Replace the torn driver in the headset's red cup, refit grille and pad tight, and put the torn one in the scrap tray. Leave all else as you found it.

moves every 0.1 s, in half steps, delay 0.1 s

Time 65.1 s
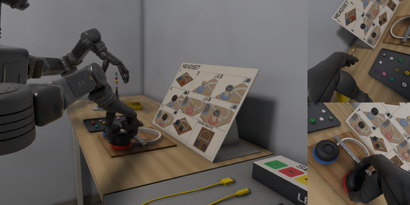C512 R473564435500600500577500563052t515512624i524578625m506580625r490540565l478539559e438522342 L453531530500600499401500514096t515512623i521394624m504394625r487393622l472396602e380518584

R498476499t506560474i497469491m499471489
R500468500t506560473i496467490m499468488r500500497l501501497
R500472500t507560472i496467489r500500497
R502468494499506502500l500500498
R503456488500520500500m500468488r500500497l500500498
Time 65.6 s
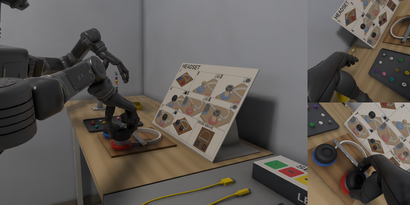C512 R473559435500600500578500562050t515513624i523578625m505579625r490540561l479540555e439520342 L453531530500600499401500514096t515512623i521394624m504394625r487393622l472396602e380518584

R513462466500534500500
R527484433500544500500r500501497l500501498
R541514406500550500500t505555477i498470492m500471490r500501497l500501498e463498460
R543538401500554500500t504548483i498474494m500475492l500501498e461508459
R536554417500554500500t503546485i498476494m500476493r500501498l500501498e472516475
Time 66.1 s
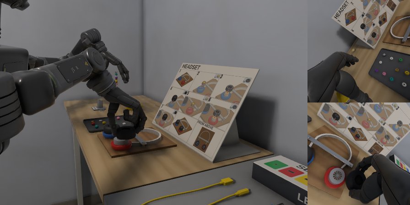C512 R480557419500600500595500530050t515513624i525577625m507579625r490541557l478541552e433518336 L453531530500600499401500514096t515512623i521394624m504394625r487393622l472396602e380518584

R525564443500552500500t504549483i496475494m499474492e490524493
R514558469498548499500r499501499
R503550488498542499500t506554479i496471492m499471490r499502499
R499530497498530499500t503530494i498485497m500485496r500501500
R498514499500516500500t500499500i501500500m501500500r501499500
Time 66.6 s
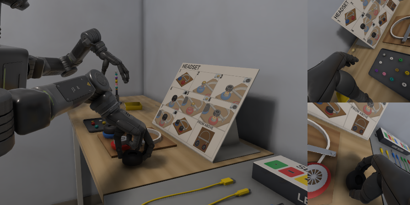C512 R484571411500600500600500493051t514513624i525578625m507579625r490543556l478542551e434524337 L453531530500600499401500514096t515512623i521394624m504394625r487393622l472396602e380518584

Ri500501500m500501500
Rt500499500i500502500m500502500
Rt500499500i500502500m500502500
R498498499i500503500m500503500
Rt501493499i500508500m500508500r499500503l501498502
Ri499509500m500510500r499499503l501498505
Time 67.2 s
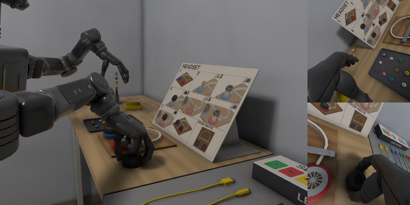C512 R484571411499600500600501490058t514509624i525581626m507583625r491541556l478542551e434524337 L453531530500600499401500514096t515512623i521394624m504394625r487393622l472396602e380518584

Rt501496500i499505500m499506500r499499507l500499504
Rt500501501m499501500l500499503
R498500499m500497500r500500503
R498504499i500499500m500497500r500500502l500500502
R498508499t500501500r500500502l500500502
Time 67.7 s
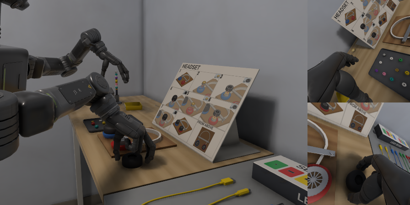C512 R484571411500600500600500490068t515505625i524588626m506589625r490540563l478539556e434524337 L453531530500600499401500514096t515512623i521394624m504394625r487393622l472396602e380518584

R498510499m500499500
R498508499r500500502l501500502
hold
Rl501500502
Rt500506500i499497500m500496500l500500501
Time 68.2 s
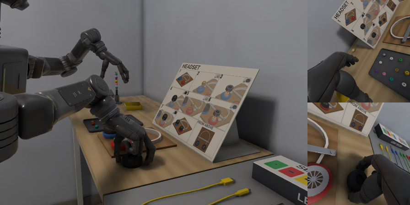C512 R484573411500600500600500490067t515506625i524587626m506588625r490540566l479539559e434525337 L453531530500600499401500514096t515512623i521394624m504394625r487393622l472396602e380518584

Rt501515500i499493500m500492500r500500497l500500498
R498500499500504500500t501523498i499489500m500489499
R498482499500520500500t501517498i500492499m500493499r500500497l501501497
R497462501500540500500t500510498i500494499m500493499r500500497l501501497
R492436514500556500500t500499500i500499500m500497500
R485428530500564500500t500498500i500500501m500498500e562464577
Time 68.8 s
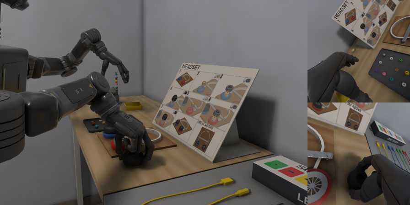C512 R484568411500600500596500473053t515514624i524581625m506583625r490540562l479540555e439524343 L453531530500600499401500514096t515512623i521394624m504394625r487393622l472396602e380518584

R470434559500570500500t500501500i500501500m500501500r500500501l500500501e576436607
R462452582499574502500r500500502e575394629
R457472588497574501500e561382640
R463486575498572499500e538396634
R469502556498564499500e521436607
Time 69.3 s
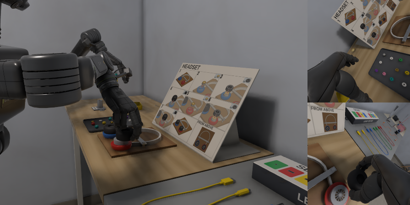C512 R477557428500600500564500423056t515512624i524583625m506584625r490540563l479540556e454502372 L453531530500600499401500514096t515512623i521394624m504394625r487393622l472396602e380518584

R479514539500554500500t500502500e511466579
R489514521500532500500e506486546
Rt500503500
R496498498502502501500m500499500
R497498497t500503500i500499500
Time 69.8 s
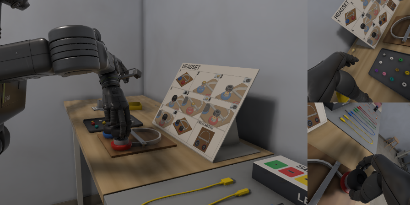C512 R473559435500600500538500407056t515513624i524583625m506584625r490540563l479540556e456498383 L453531530500600499401500514096t515512623i521394624m504394625r487393622l472396602e380518584

hold
Rt500503500
Rt500502500m500499500r500500502l500499503
Rt500514499i499493500m500493499
Rt501526495i499487499m500487498r500501499l501500500
Rt503535491i499482498m500483496r500500497l501501497
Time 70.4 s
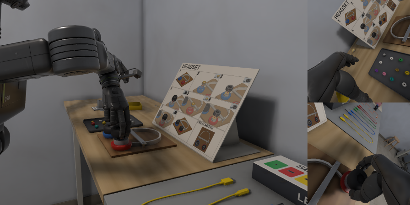C512 R473559435500600500537500407053t515514624i524582625m506584625r490540565l478539559e456498382 L453531530500600499401500514096t515512623i521394624m504394625r487393622l472396602e380518584

R499498497r500500497
R504500486500488500500t503534491i498481497m499481496r500500497l500500498e495484491
R513506471500468500500r500500497l500500498e490482463
R522508449500450500500l500500498e483488429
R528512430500438500500t503535490m500482496r500501497l500501498e472494403
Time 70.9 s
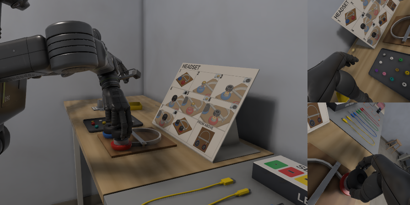C512 R475560432500600500549500413051t515515625i524581625m506583625r490540560l479540554e454496376 L453531530500600499401500514096t515512623i521394624m504394625r487393622l472396602e380518584

R534514417500430500500
R536518413500426500500l500501498
R532528427500426500500r500501498
R523538447500428500500
R511544470500434500500e454528425
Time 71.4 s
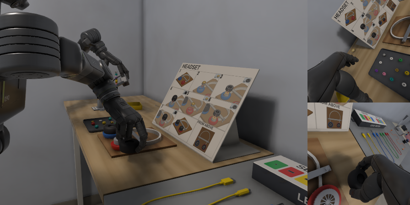C512 R483565413499600500590500456051t515516625i524581625m506583625r490541557l478541552e442499347 L453531530500600499401500514096t515512623i521394624m504394625r487393622l472396602e379518584

R504538486501442498500t503533491i498483497m500483496r499501500e463516449
R499526497501458498500t501516497i499492499m500492498r500501500e477514468
Rt500499500i501500500m500500501r500499500e489506486 Le503498499
R498502499i500501500m500501500r500499500
Rt500499500i500502500m500502500
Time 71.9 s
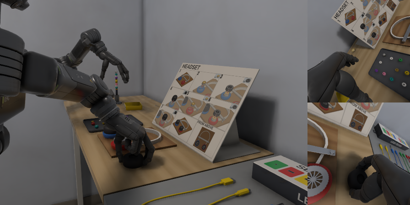C512 R484572411500600500600500490054t515513624i524582625m506584626r490541556l478541551e437501340 L453531530500600499401500514096t515512623i521394624m504394625r487393622l472396602e380518584

Rt500499500i500502500m500502500
Rt500498500i500503500m500503500
Rt500489500i500508500m500508500r500500503l500499503
Rt500491500m500508500r500499504
Rt500494500i500504500m500505500r500499507
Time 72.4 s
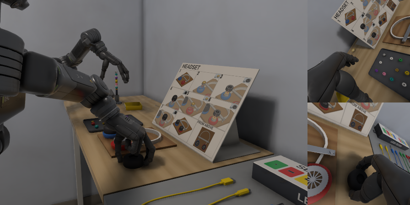C512 R484572411500600500599500490067t515507625i524588625m506590625r490541558l478541553e437501340 L453531530500600499401500514096t515512623i521394624m504394625r487393622l472396602e379518584

Ri500499500m501500500l501498503
Ri500499500m500497500r500500504l501498503
Rm500497500r500500502l501499503
Rr500500502
Rl500500502
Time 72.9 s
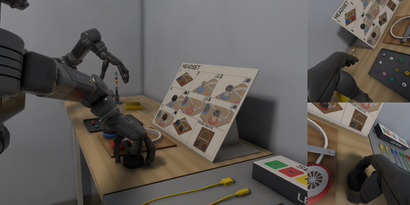C512 R484572411500600500599500490071t515504625i524589625m506590625r490540565l479539558e437501340 L453531530500600499401500514096t515512623i521394624m504394625r487393622l472396602e379518584

hold
R498494499500504500500
R498476499500520500500l500500501
R497454503500540500500
R493436517500558500500
R483430534500566500500e546456581
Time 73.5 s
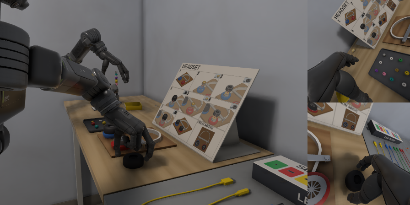C512 R484565412500600500594500467071t515504625i524589625m506590625r490540566l479539559e440498345 L453531530500600499401500514096t515512623i521394624m504394625r487393622l472396602e379518584

R471440562500572500500e557456610
R460456581500574500500e557452636
R458478586499572502500e545446646
R462492577497570501500t500502500i500496500m500497500e526438642 Le500500500
R471508557497562501500t500504500i500495500m500495500e511452620
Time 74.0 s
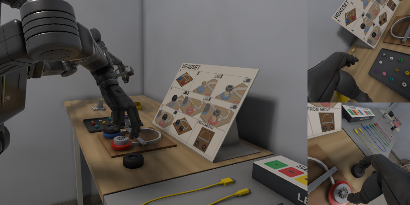C512 R476556429500600500559500419070t515504625i524589625m506589625r490540566l479539559e451485375 L453531530500600499401500514096t515512623i521394624m504394625r487393622l472396602e379518584

R479516539500552500500i500495500e503468593
R490512518500530500500t500504500i500495500m500495500e499482548 L500496496
Rt500504500m500496500
R497502497t500504500
Rt500501500
